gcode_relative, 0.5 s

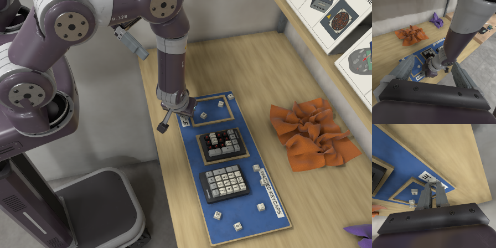R 431 -147 886, 32 29 -90, -67 74 0, 15. L 369 -109 1161, 41 -74 -53, -87 -49 1, 94. Base. Camera 126 -725 1678, 29 54 -79, 88 -47 0

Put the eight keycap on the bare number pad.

T1 G91 G1 X7.6 Y-14.0 Z31.4 A-0.1 B-0.2 C-14.4 S10.9
